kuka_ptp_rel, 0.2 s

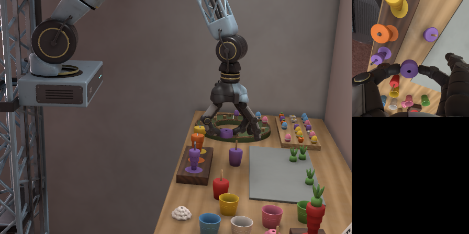R joints -8 34 -16 121 21 27 -39, 610 -52 143, 1 1 -100, 97 25 1, 38, tips 0 -34 158, 30 95 176, 0 27 160, -30 94 176. Torso joints 582. Base. Camera 416 -1494 636, 2 96 -29, 100 -1 3

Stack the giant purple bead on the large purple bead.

PTP_REL {A1 1.99, A2 -3.10, A3 0.11, A4 6.21, A5 0.79, A6 -3.01, A7 -2.95}
GRIP(22.8)
